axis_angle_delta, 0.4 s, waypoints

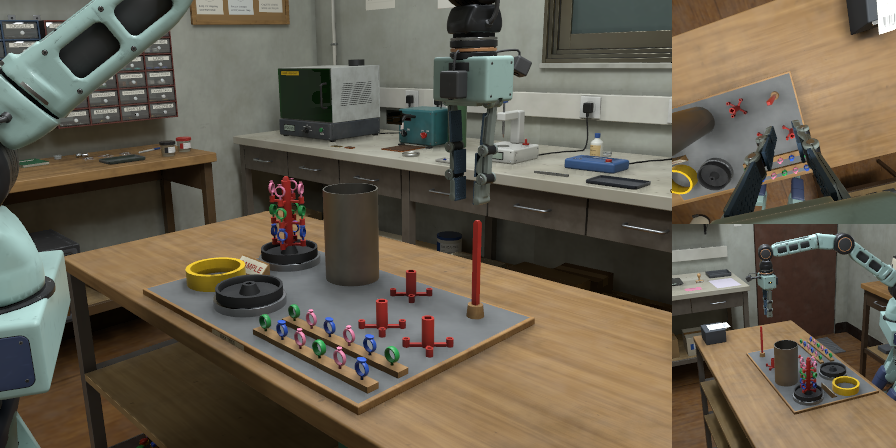R 662 52 230, -1 0 -100, 39 -92 0, 30. Base. Camera 215 -781 429, 27 93 -26, 96 -29 -3

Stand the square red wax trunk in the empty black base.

position: 3.4 3.2 -2.8; rotation: 0.04 -0.29 0.96 1.7
base: 0.0 0.0 0.0
